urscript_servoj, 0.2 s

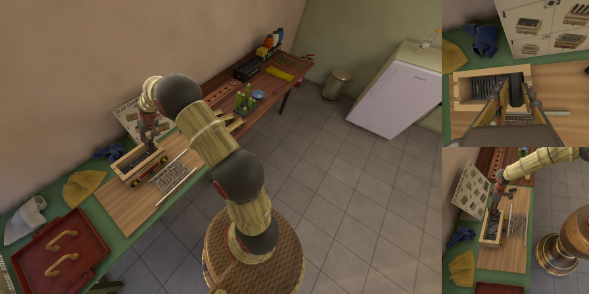R joints 0 26 31 74 22 35 -21, 752 58 176, 25 21 -95, 10 -98 -19, 29. Torso joints 252. Base. Camera 35 144 953, 43 -38 -82, -66 -76 0
servoj([0.0031, 0.4625, 0.5462, 1.2927, 0.3825, 0.6141, -0.3702])
rq_move(199)
set_torso([0.252])
set_base([0.000, 0.000, 0.0000])

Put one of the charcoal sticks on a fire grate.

servoj([-0.0660, 0.4491, 0.5594, 1.3076, 0.4350, 0.5997, -0.3615])
rq_move(210)
